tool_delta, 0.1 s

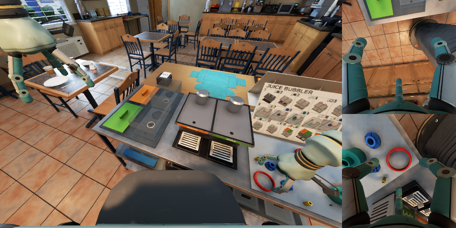R 433 519 147, 0 100 0, -100 0 3, 98, tips 0 -56 147, 49 29 146, -50 28 147. L -321 177 299, 0 100 0, 100 0 0, 142, tips 0 82 147, 71 -41 147, -71 -41 147. Base. Camera 612, 0 72 70, 100 0 0

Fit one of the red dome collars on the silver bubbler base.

R500499519500500500501t500500500i500500500m500501500 L500500499 B500500500
